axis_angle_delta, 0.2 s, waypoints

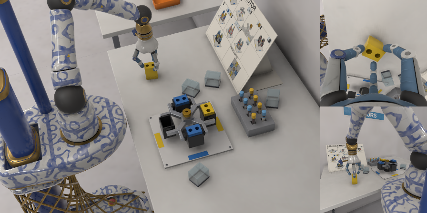R 393 253 975, 0 0 -100, 98 -19 0, 51, tips 0 -32 147, 29 17 146, -30 17 146. Base. Camera 187 -1286 2358, 10 68 -73, 96 -26 -11

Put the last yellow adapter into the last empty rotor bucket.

position: 0.0 0.0 -0.6; rotation: 0.17 -0.27 -0.95 0.7; gripper: 4.1; thumb: 0.0 0.1 0.0; index: -0.2 -0.2 0.0; middle: 0.5 -0.2 0.0
base: 0.0 0.0 0.0
